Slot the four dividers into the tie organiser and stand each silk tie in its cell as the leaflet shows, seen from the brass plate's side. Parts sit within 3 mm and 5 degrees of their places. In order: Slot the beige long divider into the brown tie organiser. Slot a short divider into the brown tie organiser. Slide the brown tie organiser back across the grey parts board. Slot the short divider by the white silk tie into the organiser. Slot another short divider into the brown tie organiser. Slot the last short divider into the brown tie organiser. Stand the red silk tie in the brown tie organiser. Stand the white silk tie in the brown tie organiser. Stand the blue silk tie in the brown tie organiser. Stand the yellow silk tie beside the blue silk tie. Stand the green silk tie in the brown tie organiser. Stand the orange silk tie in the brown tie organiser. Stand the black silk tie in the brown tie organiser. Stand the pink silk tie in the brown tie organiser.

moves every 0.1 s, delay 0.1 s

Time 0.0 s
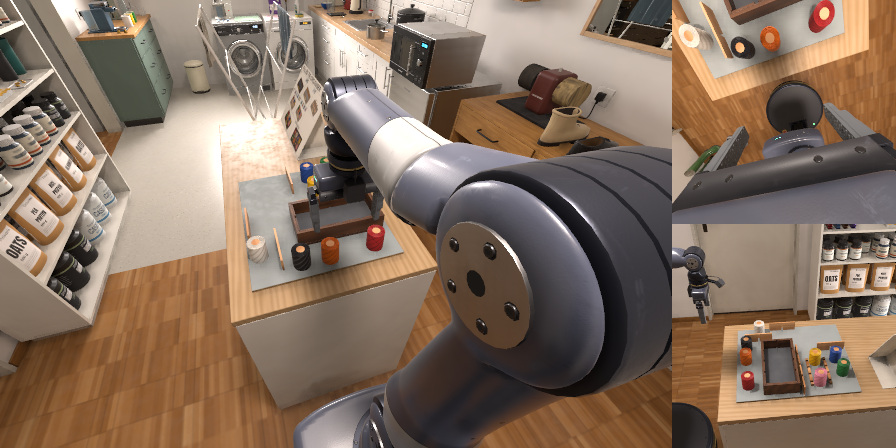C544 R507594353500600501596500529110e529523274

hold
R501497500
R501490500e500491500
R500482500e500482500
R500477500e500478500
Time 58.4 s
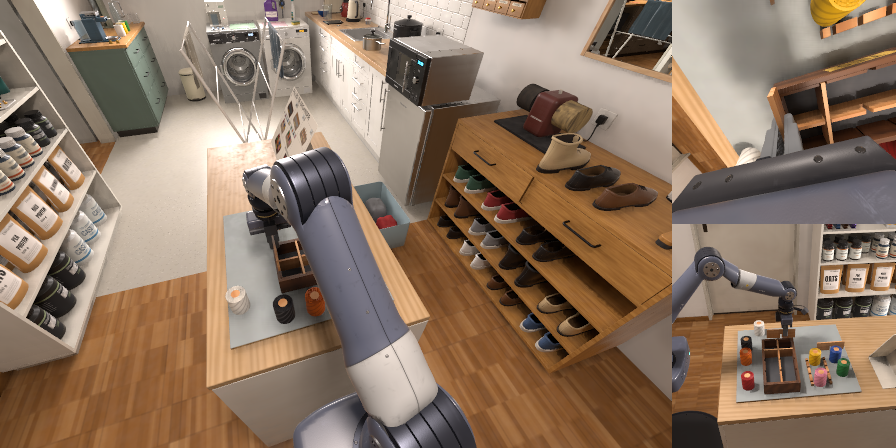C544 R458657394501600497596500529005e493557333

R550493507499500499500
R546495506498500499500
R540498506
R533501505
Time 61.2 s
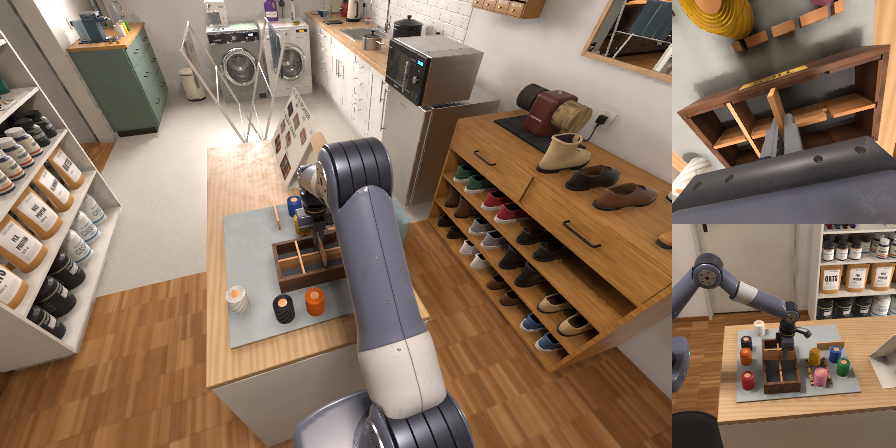C544 R488661400503600493596499528005e508556338

R501500499505500502500
R501500498
R501503499501500500500
R501504499
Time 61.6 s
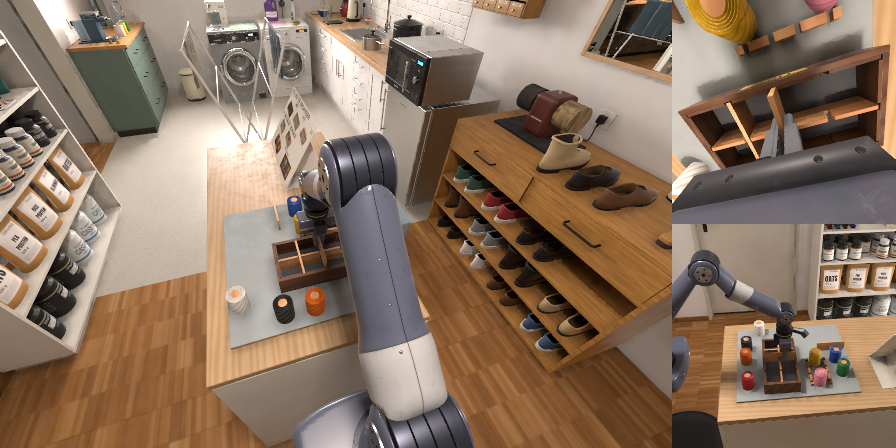C544 R488662399500600500596500528005e509553336

R501504499
R501504499
R501505499
R501505499
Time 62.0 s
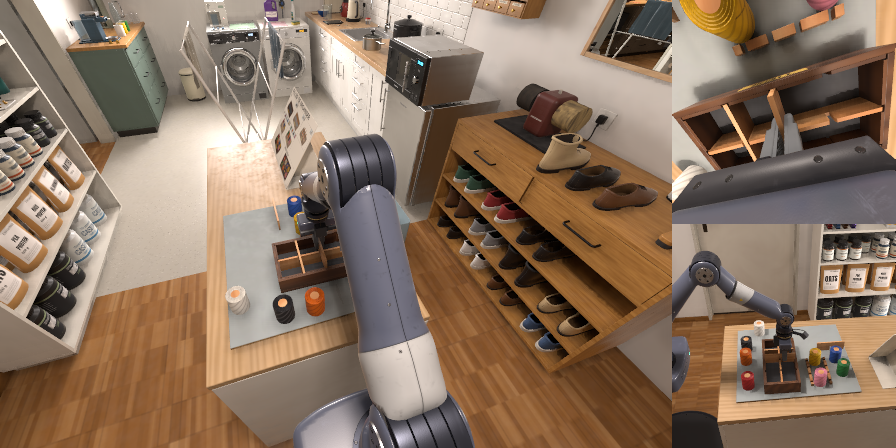C544 R488664400500600500596499528005e508554337

R501504499
R501504499
R501504499
R500504499
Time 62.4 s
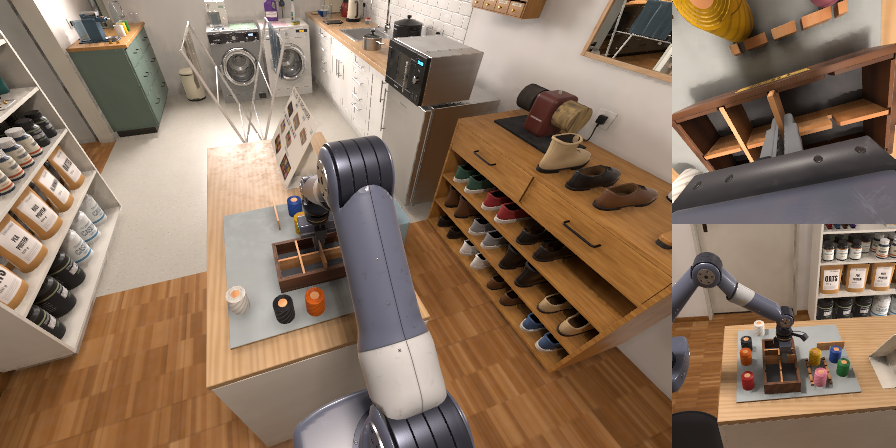C544 R488667399500600500596500528005e508555338

R500504499
R501504499
R501504499
R501504499
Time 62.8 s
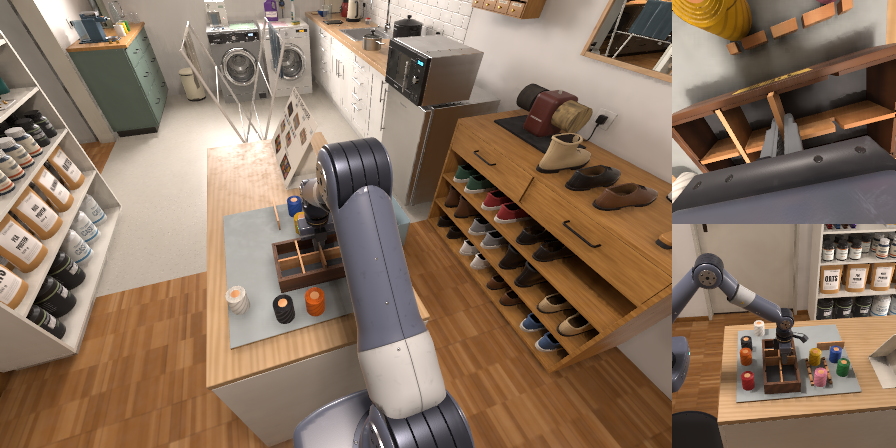C544 R488669399500600500596499528005e508556338

R501504499
R501504499
R500505499
hold
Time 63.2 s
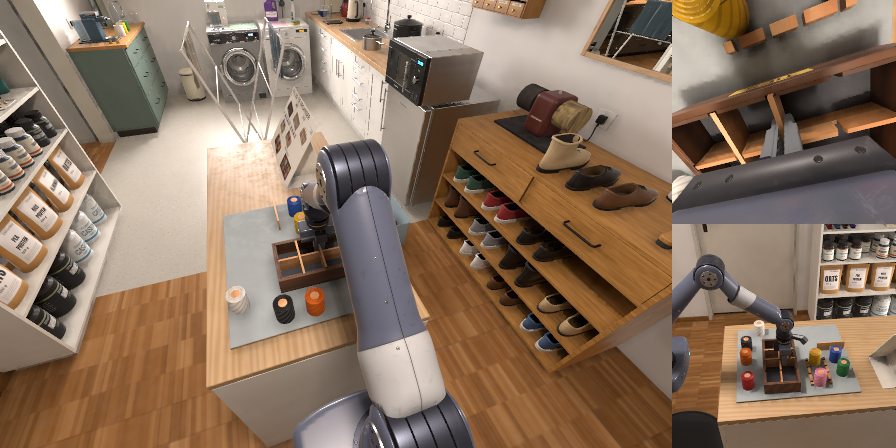C544 R488671399500600500596499528005e508557339

R501501499
R501500499
hold
hold
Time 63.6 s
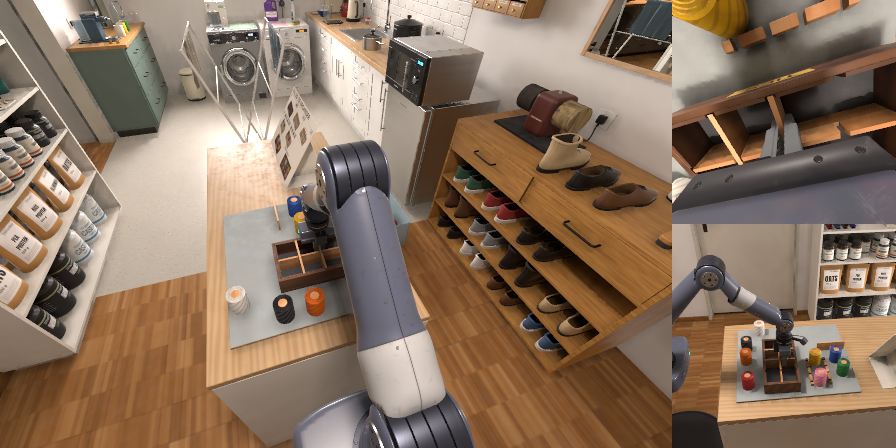C544 R488672399500600501596500528005e508558340

R501500499500500500517
hold
hold
hold
hold
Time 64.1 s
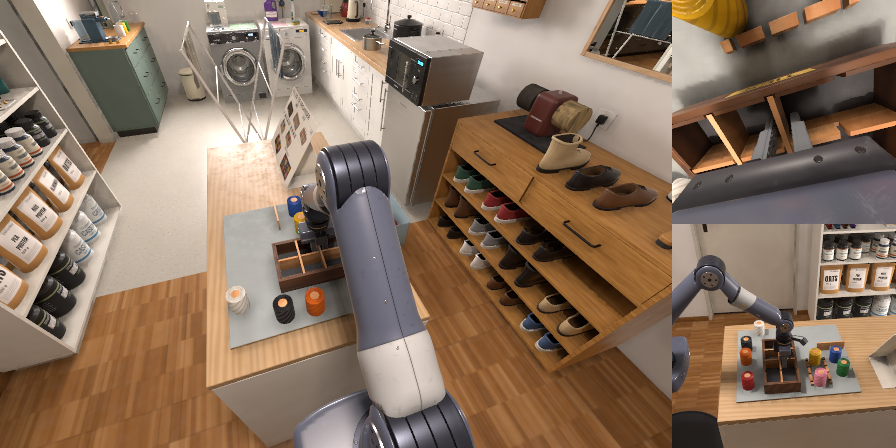C544 R488672399500600501596499528022e507558340

hold
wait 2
R500487500
R499474501
R492466508502500501500
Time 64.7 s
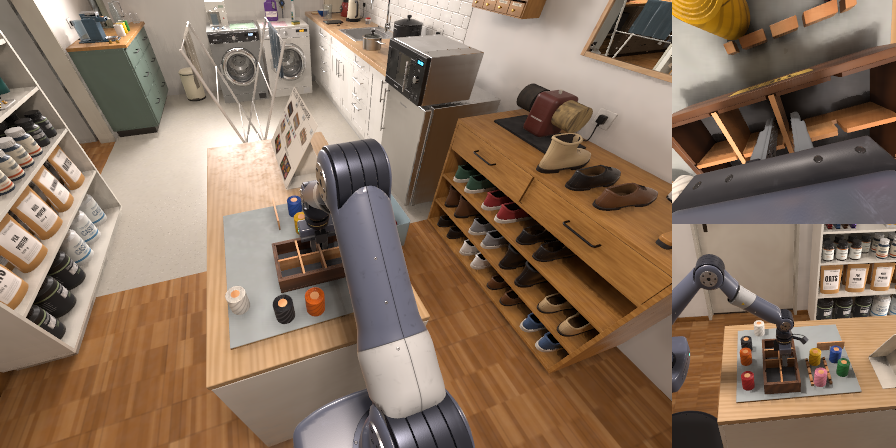C544 R488669400500600501596499528022e508557339

R483466518505499502500
R473474529507499502500
R466485535508500502500
R463494538509500503500
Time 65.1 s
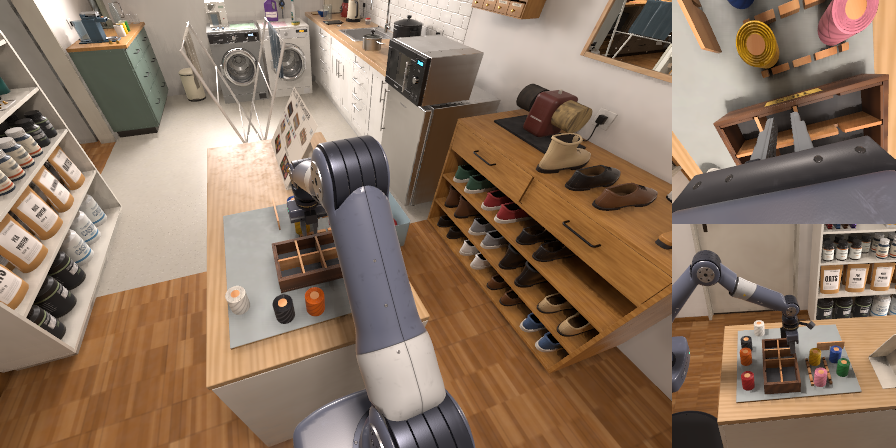C544 R479656409498600508596500529022e506554336

R463497539510499503500
R464501539510499503500
R464504538509499503500
R468506534508500503500
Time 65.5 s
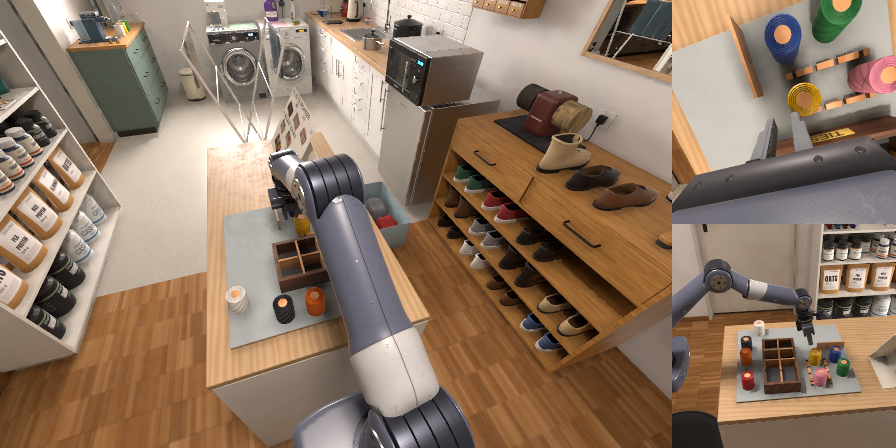C544 R464655424494598520595499530022e499565342

R472508529508500503500
R478509524506500502500
R483510518504500501500
R490509511503500501500
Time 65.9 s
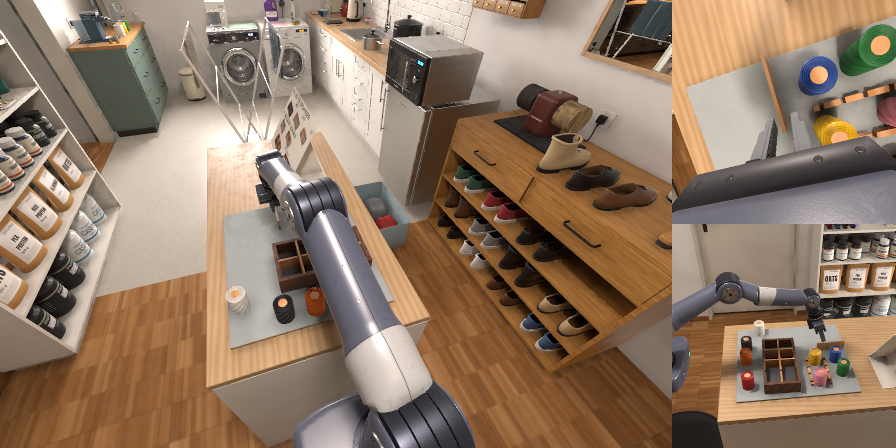C544 R451659439491595530595499530022e493580347

R496507505
R499503502
hold
hold
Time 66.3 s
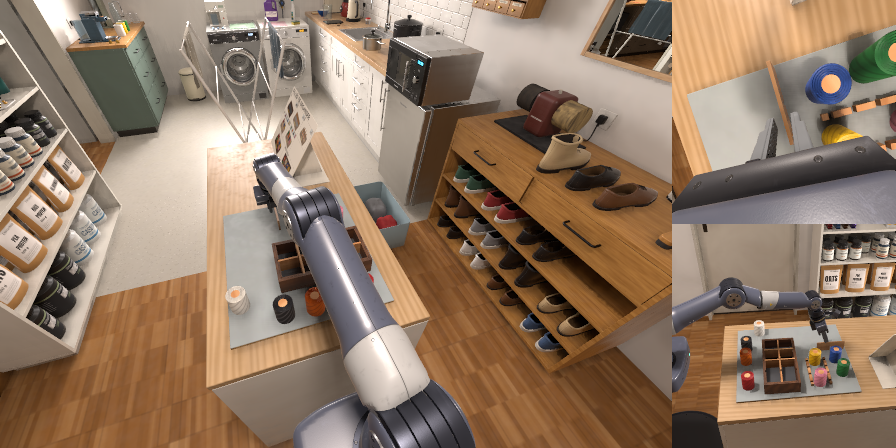C544 R448662441490594532595500530022e491587349

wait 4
R502508499
R502517498
R502521498
R501519499
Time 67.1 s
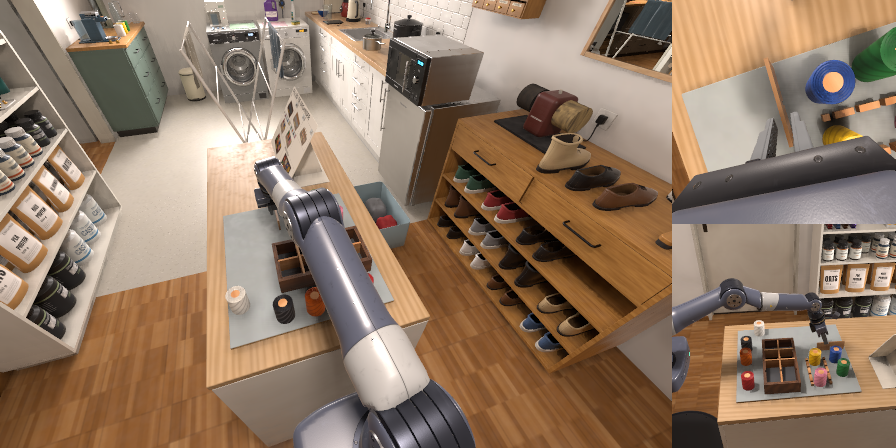C544 R449666441490594532595500530022e491588349

R501516499
R501511499
R501505499
hold
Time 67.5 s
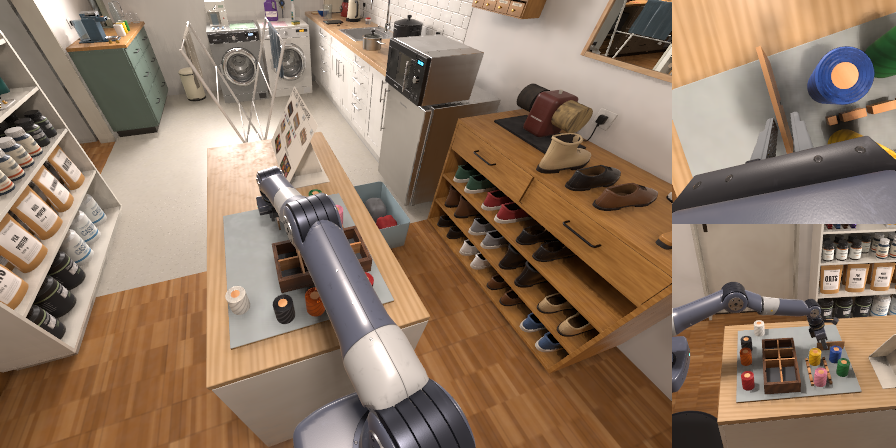C544 R449673441490594532595500530022e490592350

hold
R501499499500499500478
hold
hold
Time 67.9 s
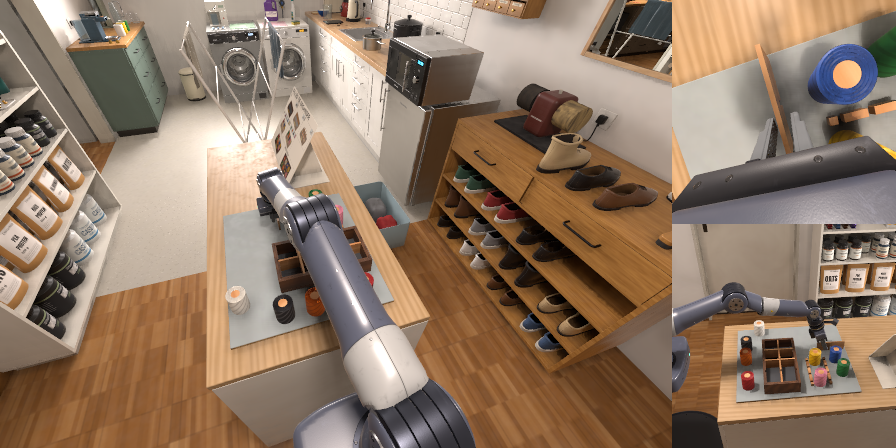C544 R449674441490594532595500530020e490592350

hold
hold
hold
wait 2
R501487499
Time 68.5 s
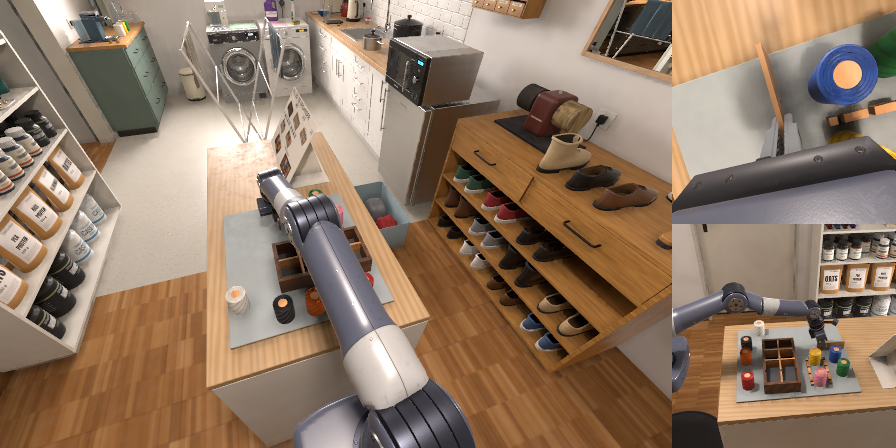C544 R449674441490594532595500531005e490592350

R502473498
R508462494
R515460488
R525465479499501500500
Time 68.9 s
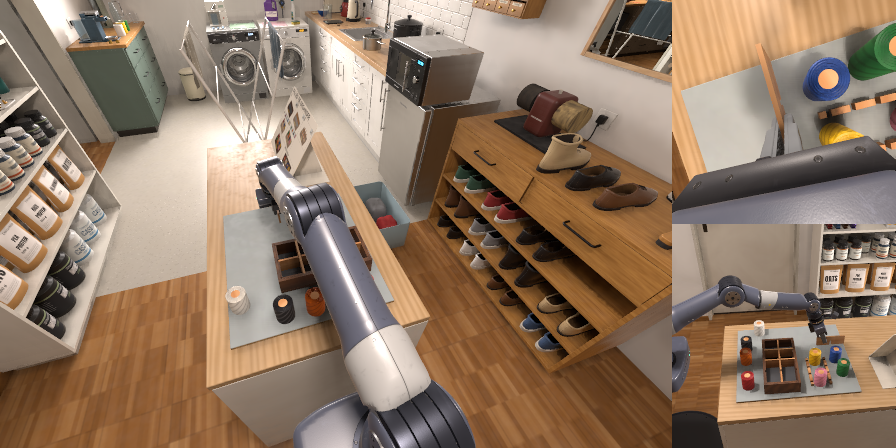C544 R451662439490594532595500530005e492584348

R534473472
R538481469498500500500
R540487468
R541492467498501499500
